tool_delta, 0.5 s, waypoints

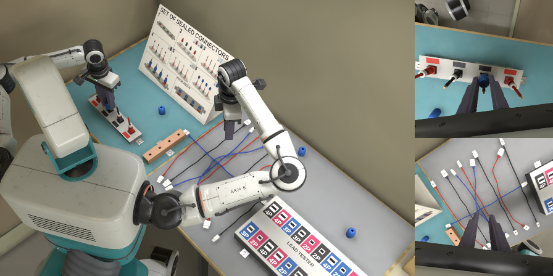R 65 1084 807, 0 100 0, 9 0 -100, 24. L -362 1225 1039, 0 100 0, -86 0 51, 24. Base. Camera 1278, 0 81 59, 100 0 0

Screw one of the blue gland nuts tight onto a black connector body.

L500500500500500501518 B500500500
